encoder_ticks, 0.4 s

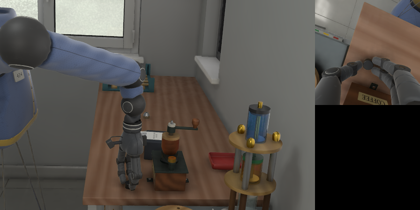R joints 124 54 -131 125 -69 8 41, 608 -351 26, 0 0 -100, -42 91 0, 25, tips 0 -25 176, 15 22 178, -15 22 178. Torso joints 531. Base. Camera 703 -1702 737, -1 95 -31, 100 3 6
3461,2668,553,3474,1260,2142,2509,25,0,-25,176,15,22,178,-15,22,178,531,0,0,2048

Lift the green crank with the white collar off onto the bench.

3488,2671,571,3478,1233,2174,2511,37,0,-31,176,15,30,178,-15,29,178,531,0,0,2048
